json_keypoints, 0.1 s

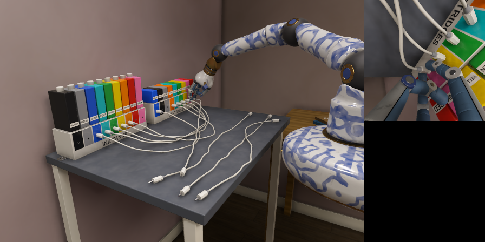R 740 -243 57, 53 4 -84, 84 7 54, 19, tips 0 28 100, 13 4 148, -11 2 148. Base. Camera 36 803 352, 57 -76 -31, -81 -59 -4
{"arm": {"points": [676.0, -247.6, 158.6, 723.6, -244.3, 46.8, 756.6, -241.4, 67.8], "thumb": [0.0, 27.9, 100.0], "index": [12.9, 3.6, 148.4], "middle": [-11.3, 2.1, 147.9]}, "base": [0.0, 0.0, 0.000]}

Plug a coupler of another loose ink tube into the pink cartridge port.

{"arm": {"points": [681.0, -247.2, 158.3, 735.1, -243.3, 50.6, 755.2, -241.6, 63.4], "index": [0.6, 3.3, 143.6], "middle": [0.3, 2.0, 143.3]}, "base": [-0.1, 0.0, 0.000]}
